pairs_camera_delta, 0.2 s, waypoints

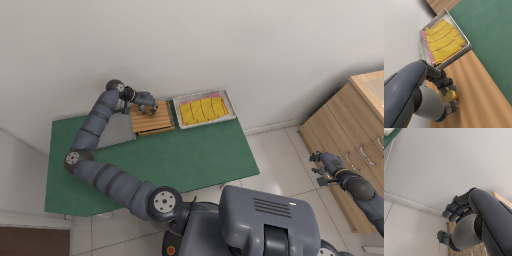R 524 158 859, -2 32 95, 6 -95 32, 25, tips 15 27 125, 21 67 125, 4 67 125, -12 67 121, -28 69 109. L -211 -78 987, -4 48 88, -96 23 -17, 14, tips 15 -31 124, 25 -61 126, 6 -59 124, -10 -43 56, -22 -42 51. Base. Camera 924, 3 -47 -88

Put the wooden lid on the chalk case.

R: position x=+0 y=+0 z=+0 rotation rx=+0.1 ry=+0.4 rz=+0.7 grip=+1 thumb thumb_x=+0 thumb_y=-1 thumb_z=-1 index index_x=+0 index_y=+0 index_z=+0 middle middle_x=+0 middle_y=+0 middle_z=+0 ring ring_x=+0 ring_y=+0 ring_z=+0 little little_x=+0 little_y=+0 little_z=+0 | L: position x=+14 y=-3 z=+5 rotation rx=+0.1 ry=+0.1 rz=+0.1 grip=-13 thumb thumb_x=+4 thumb_y=-26 thumb_z=-10 index index_x=-3 index_y=+16 index_z=-6 middle middle_x=+0 middle_y=+9 middle_z=-4 ring ring_x=+0 ring_y=+0 ring_z=+0 little little_x=+1 little_y=+1 little_z=+1 | base forward=+0 left=+0 turn_left=+0.0
